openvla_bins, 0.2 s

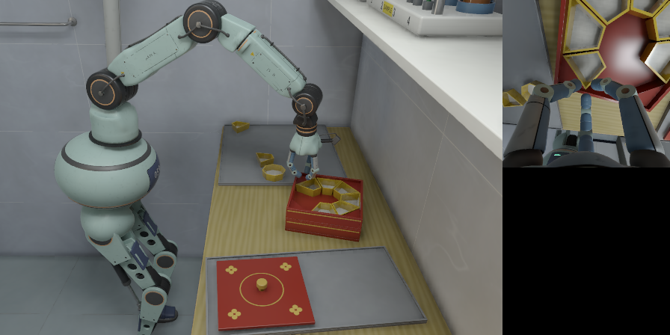R 168 17 1288, 5 81 58, -48 53 -70, 18, tips 0 -17 146, 15 9 147, -15 8 147. Base. Camera 773, 1 -87 -50

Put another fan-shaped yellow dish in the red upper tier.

112 107 160 127 82 101 32 128 128 128 128 128 128 128 128 128 128 128 128
